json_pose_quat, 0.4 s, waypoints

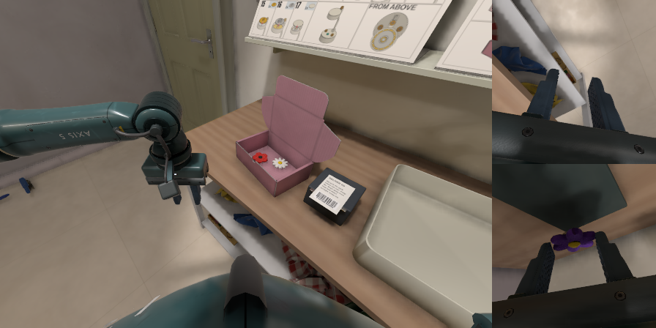R 165 -906 62, 20 -63 -75, 95 31 0, 48. L 368 135 121, 0 2 -100, 1 100 2, 35. Base. Head 0 43. Camera 112 0 468, 73 0 -68, 0 -100 0
{"right": {"position": [0.165, -0.906, 0.062], "rotation": [0.285, 0.551, 0.756, -0.209], "gripper": 0.048}, "left": {"position": [0.368, 0.135, 0.121], "rotation": [0.001, 0.003, 1.000, 0.009], "gripper": 0.035}, "base": [0.000, 0.000, 0.000], "head": [-0.002, 0.750]}

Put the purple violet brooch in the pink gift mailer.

{"right": {"position": [0.179, -0.826, 0.115], "rotation": [0.277, 0.552, 0.759, -0.206], "gripper": 0.045}, "left": {"gripper": 0.036}}
